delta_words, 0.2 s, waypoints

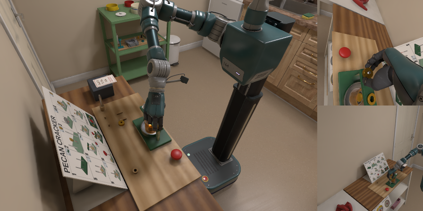R 9 613 519, -1 100 -1, -10 -1 -99, 24, tips 15 26 125, 24 65 126, 6 66 126, -10 40 66, -21 39 59. Base. Camera 746, 1 70 71, 100 -2 0

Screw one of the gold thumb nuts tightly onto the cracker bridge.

R right 1 tipaway 0 close 15t500504498i499496498m500498499r500500499l499500500 B500500500
